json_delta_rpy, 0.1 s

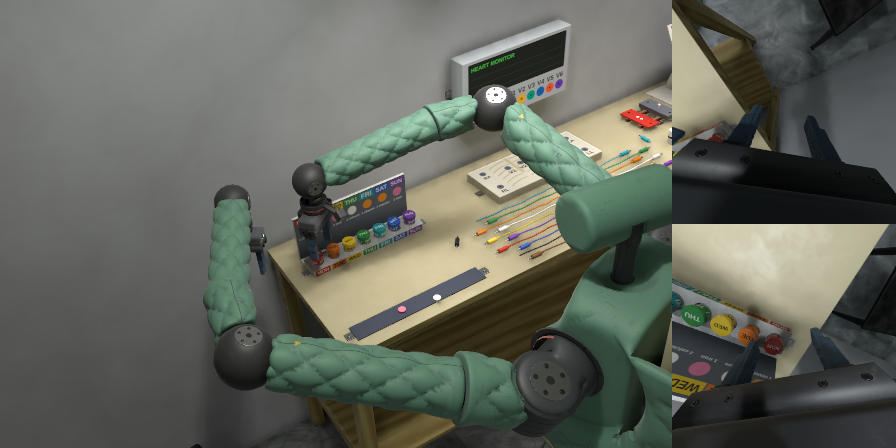R 800 149 116, 0 0 -100, -38 92 0, 72. L 867 336 128, 0 0 -100, 80 60 0, 60. Base. Camera -366 1003 1279, 63 -49 -61, -68 -72 -12

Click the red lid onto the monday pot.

{"right": {"position": {"x": -5.5, "y": 1.3, "z": 3.4}}}
